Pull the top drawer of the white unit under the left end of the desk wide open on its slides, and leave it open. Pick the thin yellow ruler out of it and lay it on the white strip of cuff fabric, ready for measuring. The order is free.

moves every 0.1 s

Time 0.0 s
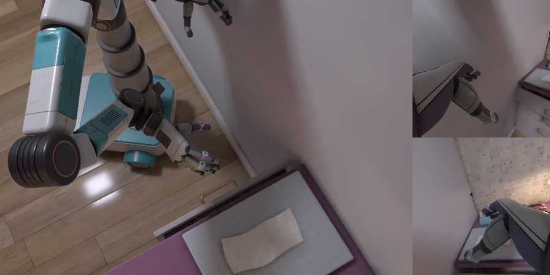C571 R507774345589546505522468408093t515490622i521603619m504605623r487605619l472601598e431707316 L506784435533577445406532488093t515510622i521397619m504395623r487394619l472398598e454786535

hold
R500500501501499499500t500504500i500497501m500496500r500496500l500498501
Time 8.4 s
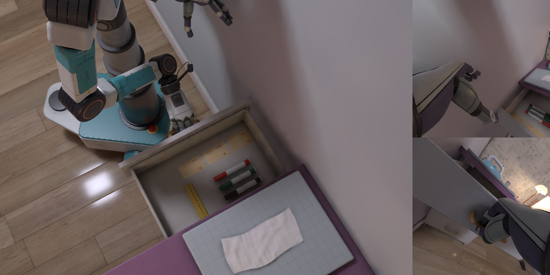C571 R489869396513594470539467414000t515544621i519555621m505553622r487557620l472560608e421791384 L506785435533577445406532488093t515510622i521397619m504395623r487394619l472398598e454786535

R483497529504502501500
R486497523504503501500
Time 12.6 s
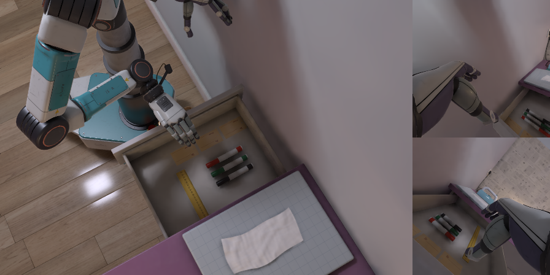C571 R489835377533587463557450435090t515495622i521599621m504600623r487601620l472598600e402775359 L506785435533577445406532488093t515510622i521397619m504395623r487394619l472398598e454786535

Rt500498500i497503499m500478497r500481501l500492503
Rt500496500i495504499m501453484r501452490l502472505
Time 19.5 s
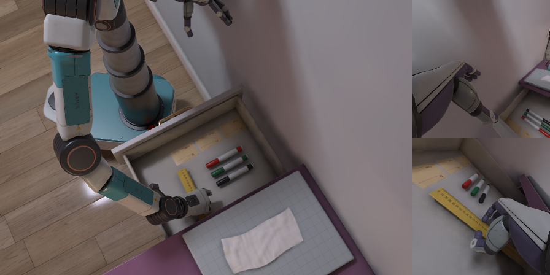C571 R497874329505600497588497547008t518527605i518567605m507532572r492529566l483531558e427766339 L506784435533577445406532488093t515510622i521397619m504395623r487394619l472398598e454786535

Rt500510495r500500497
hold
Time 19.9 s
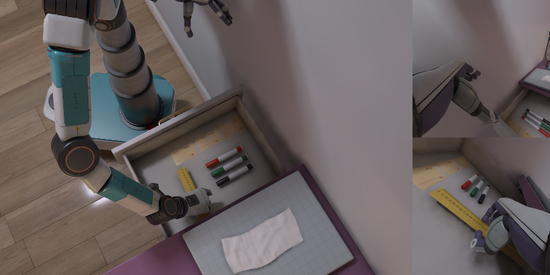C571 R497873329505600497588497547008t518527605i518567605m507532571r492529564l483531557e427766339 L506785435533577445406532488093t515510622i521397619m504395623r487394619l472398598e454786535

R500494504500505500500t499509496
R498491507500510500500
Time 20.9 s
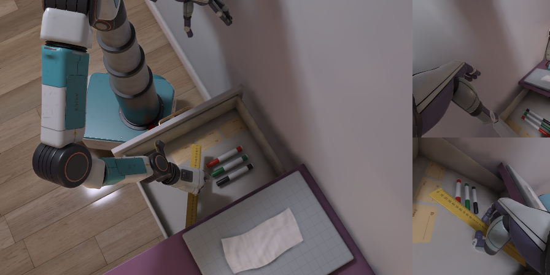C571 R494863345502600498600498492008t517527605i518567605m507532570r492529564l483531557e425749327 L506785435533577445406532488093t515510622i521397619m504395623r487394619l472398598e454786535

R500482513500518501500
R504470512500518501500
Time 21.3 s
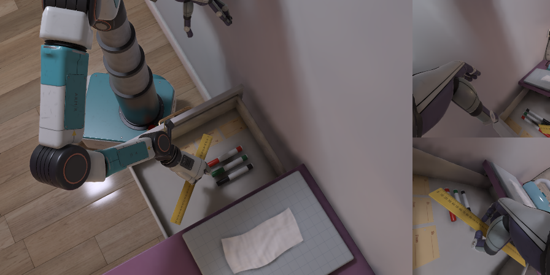C571 R495850350500600498594499465008t517527605i518567605m507532570r492529564l483531557e426743324 L506785435533577445406532488093t515510622i521397619m504395623r487394619l472398598e454786535

R516450500500518501500
R522456491500518501500
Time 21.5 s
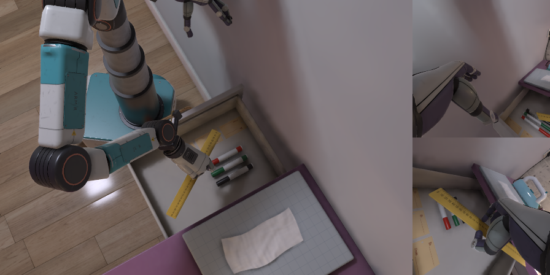C571 R499839350499600498588500453008t517527605i518567605m507532570r492529564l483531557e428738321 L506785435533577445406532488093t515510622i521397619m504395623r487394619l472398598e454786535

R527465482500517500500
R532478472501515500500
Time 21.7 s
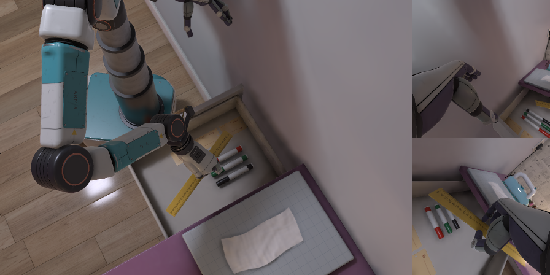C571 R504831347499600498581500442008t517527605i518567605m507532570r492529564l483531557e430736321 L506784435533577445406532488093t515510622i521397619m504395623r487394619l472398598e454786535

R536488464501513501500
R538495460500512500500
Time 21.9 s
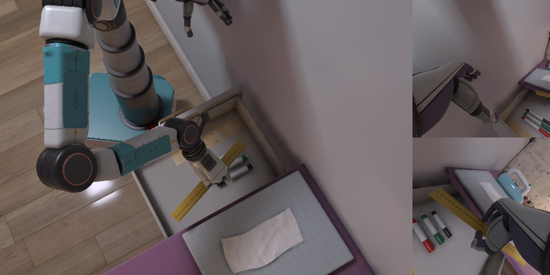C571 R512828339498600499575501434008t517527605i518567605m507532570r492529564l483531557e433737321 L506784435533577445406532488093t515510622i521397619m504395623r487394619l472398598e454786535

R538498459500512500500
R537500459500511500500
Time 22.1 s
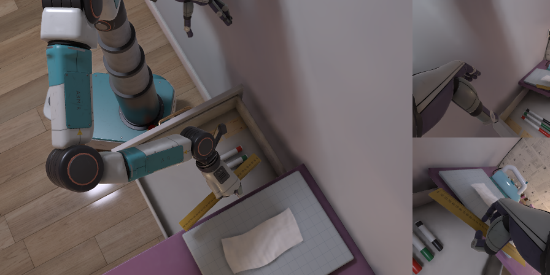C571 R520828330498600500568501427008t517527605i518567605m507532570r492529564l483531557e436740322 L506784435533577445406532488093t515510622i521397619m504395623r487394619l472398598e454786535

R537501459500511500500
R536501460499512500500
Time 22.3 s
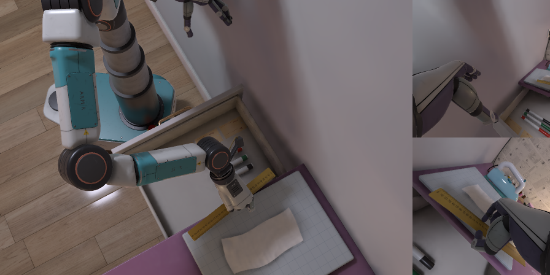C571 R529828321497600500562502422008t517527605i518567605m507532570r492529564l483531557e441744324 L506784435533577445406532488093t515510622i521397619m504395623r487394619l472398598e454786535

R536501460499512500500e531517513
R535503460499511500500
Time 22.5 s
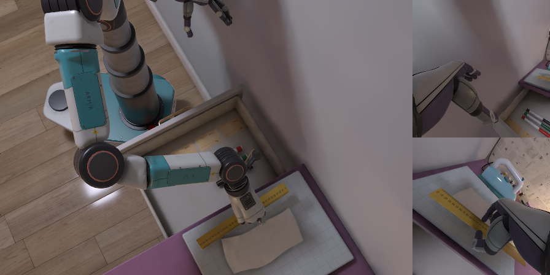C571 R536828312497600501554502416008t517527605i518567605m507532570r492529564l483531557e447748327 L506784435533577445406532488093t515510622i521397619m504395623r487394619l472398598e454786535

R532506462499510500500
R526512469499507499500
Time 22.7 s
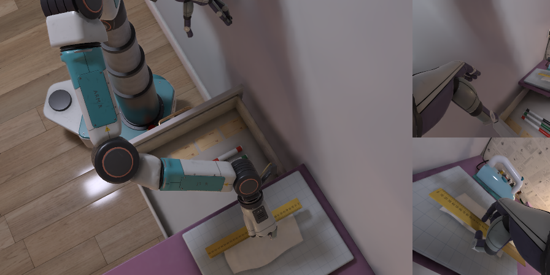C571 R542829306497600501549502413008t517527605i518567605m507532570r492529564l483531557e456752331 L506784435533577445406532488093t515510622i521397619m504395623r487394619l472398598e454786535

R519516476499504499500
R511517484499502500500
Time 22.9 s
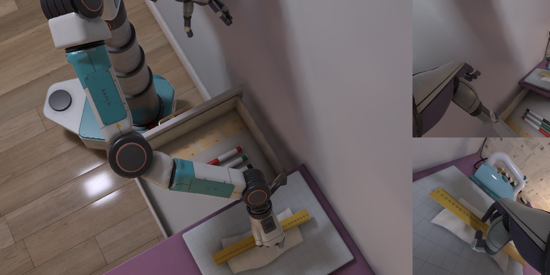C571 R548832300497600501545502411008t517527605i518567605m507532570r492529564l483531557e462754335 L506785435533577445406532488093t515510622i521397619m504395623r487394619l472398598e454786535

R505516491
R502512496
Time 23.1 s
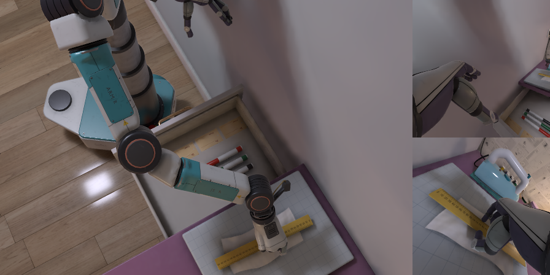C571 R550837296497600501544502410008t517527605i518567605m507532570r492529564l483531557e466756337 L506785435533577445406532488093t515510622i521397619m504395623r487394619l472398598e454786535

R500509499
hold
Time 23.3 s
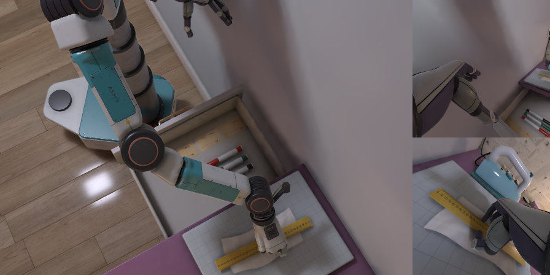C571 R550839296497600501544502410008t517527605i518567605m507532570r492529564l483531557e467757339 L506785435533577445406532488093t515510622i521397619m504395623r487394619l472398598e454786535

hold
hold
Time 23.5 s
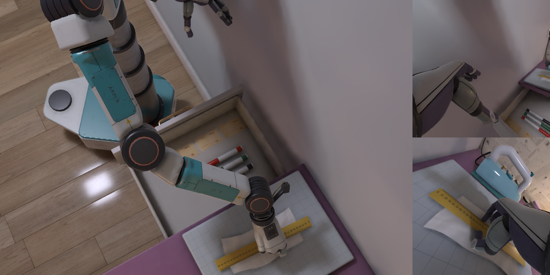C571 R550839296497600500544502410008t517527605i518567605m507532570r492529564l483531557e467757339 L506785435533577445406532488093t515510622i521397619m504395623r487394619l472398598e454786535

R500500500t499505498i501494497
Rt499500500i500501500r500500501l500500501
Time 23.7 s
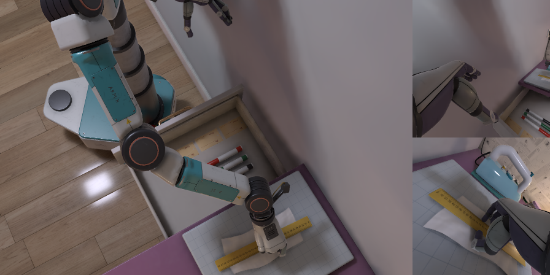C571 R550839296497600500544502410008t517527605i518567605m507532570r492529564l483531557e467757339 L506785435533577445406532488093t515510622i521397619m504395623r487394619l472398598e454786535

Rt500499500r500500501l501500500
Ri500501500r500500499l501500500
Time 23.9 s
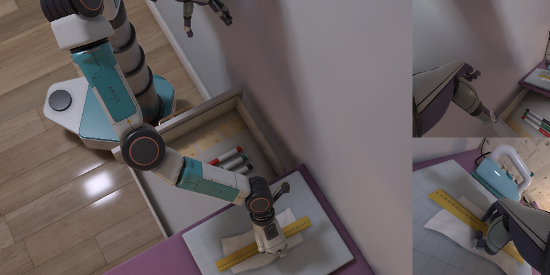C571 R550839296497600500544502410008t517527605i518568605m507532570r493529565l483531557e467757339 L506785435533577445406532488093t515510622i521397619m504395623r487394619l472398598e454786535

Rt501498500i500502500m500500502r500500501l500500501
Rt500495500i499505500m500501508r499501505l499501505
Ri499505500m500502509r499501506l500500506
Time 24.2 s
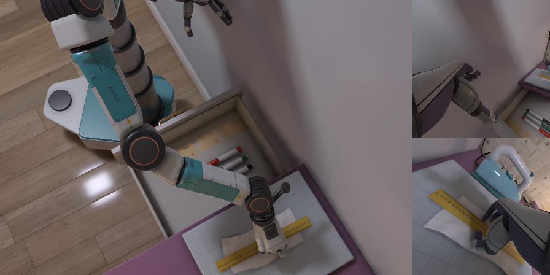C571 R550839296497600500544501410010t517526605i518569606m507532571r493529565l483531557e467757339 L506785435533577445406532488093t515510622i521397619m504395623r487394619l472398598e454786535

Rm500502509l500501509
Rm499503509r500500506l500500505
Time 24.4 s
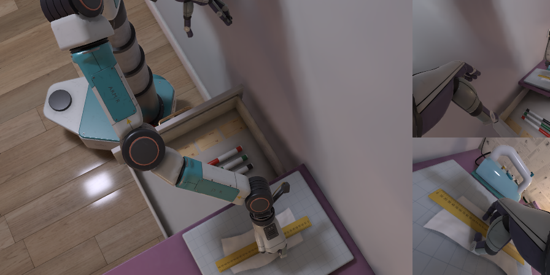C571 R550839296497600500544501410016t517522605i517572606m507533577r492529570l482531562e467757339 L506785435533577445406532488093t515510622i521397619m504395623r487394619l472398598e454786535

Rm499502508r500500505
R499497500t499498501i499503500r500501504l500501502
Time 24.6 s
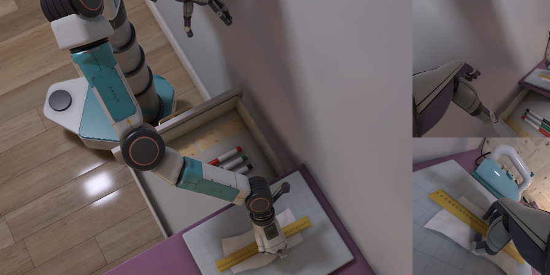C571 R550839296497600500544501410018t517522605i517573606m506535584r492529574l482531565e467757339 L506785435533577445406532488093t515510622i521397619m504395623r487394619l472398598e454786535

R499492500t499494502i499506500m500501503r499502504l500501505
R498487501499501499500t500498501i500503500
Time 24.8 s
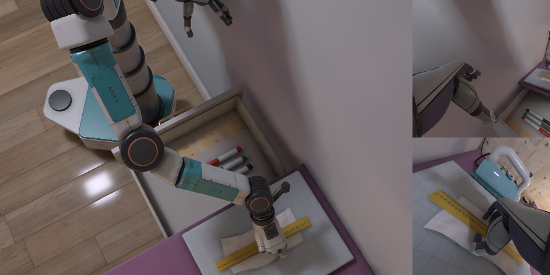C571 R550838296497600500544501410021t517520605i516576606m506536586r492530576l482532567e466756338 L506785435533577445406532488093t515510622i521397619m504395623r487394619l472398598e454786535

R496483504498501498500t499496502i499504501
R491481508496500495500t499494504i499506506
